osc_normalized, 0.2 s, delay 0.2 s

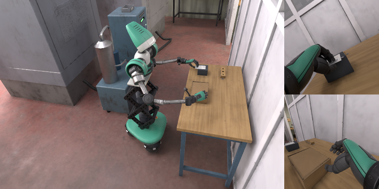R 607 -185 168, 2 78 -63, 85 32 42, 50, tips 15 15 125, 21 79 126, 4 79 125, -12 80 122, -28 82 109. L 524 428 77, 74 -19 -64, -65 -1 -76, 11, tips 15 -35 124, 21 -59 125, 4 -62 125, -13 -61 122, -27 -60 109. Base. Camera 610 -1593 1302, -29 72 -63, 95 30 -9

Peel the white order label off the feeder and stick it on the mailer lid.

[0.000, 0.000, 0.000, 0.000, 0.000, 0.000, -0.05, 0.000, 0.000, 0.000, 0.000, 0.000, 0.000, 0.000, 0.000, 0.000, 0.000, 0.000, 0.000, 0.000, 0.000, 0.000, 0.000, 0.000, 0.000, 0.000, 0.000, 0.000, 1.00, 0.000, -0.009, 0.000, 0.001, -0.028, 0.000, 0.000, 0.000, 0.000, 0.000, 0.000, 0.000, 0.000, 0.009, 0.000, 0.000, 0.000, 0.000]
